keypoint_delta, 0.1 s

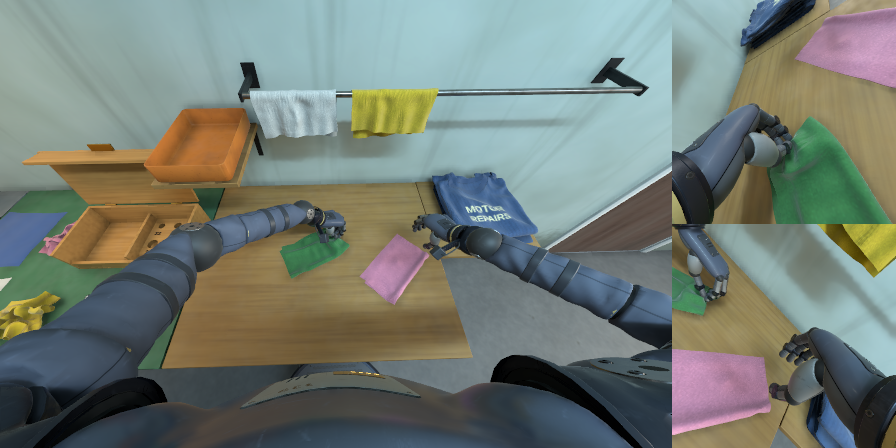R 276 612 385, -7 98 18, -33 -19 93, 45, tips 15 17 124, 21 77 126, 4 77 125, -12 77 122, -27 79 110. L -2 725 462, 0 100 0, -87 1 -50, 0, tips 17 -47 121, 22 -60 125, 4 -57 124, -12 -55 122, -27 -57 109. Base. Head -3 54. Camera 1554, 0 81 58, 100 0 0

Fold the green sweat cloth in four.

R500500500501500496498499504t500500500i500501500m500500500r500500500l500500500 L489481493512501507512499507t501492497i499510497m500501500r500501500l500500500 B500500500 E500500
